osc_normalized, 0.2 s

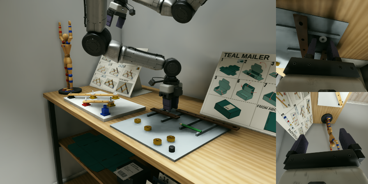R 494 237 396, 15 35 -93, -85 53 6, 94. L 187 -23 36, 0 0 -100, 62 -78 0, 33. Camera -702 146 336, 97 -3 -25, -3 -100 -1

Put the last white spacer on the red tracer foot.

[0.000, 0.000, 0.000, 0.000, 0.000, 0.000, -1.00, 0.000, 0.002, -0.064, 0.000, 0.000, 0.000, 0.29]
